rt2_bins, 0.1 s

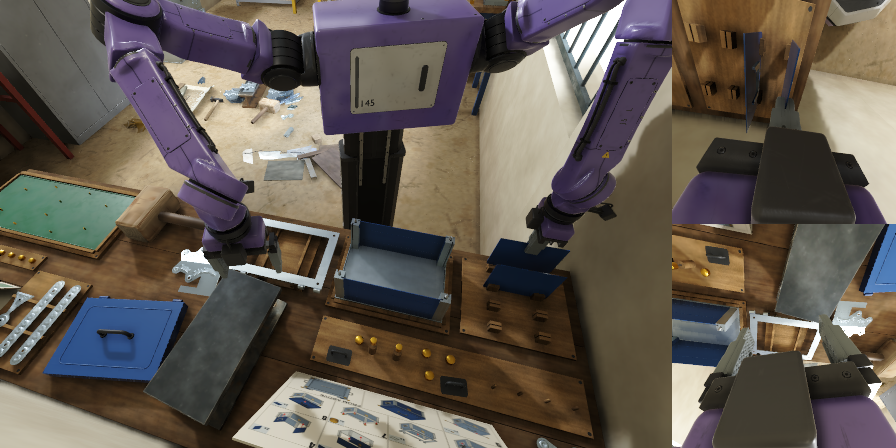R 468 -331 242, 0 0 -100, 0 -100 0, 94. L 414 299 126, 1 0 -100, -94 35 -2, 1. Base. Camera 797 -169 765, -62 2 -78, 8 100 -4

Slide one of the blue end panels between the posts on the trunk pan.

0 128 128 128 128 128 128 0 129 125 148 128 127 104 255 128 128 128
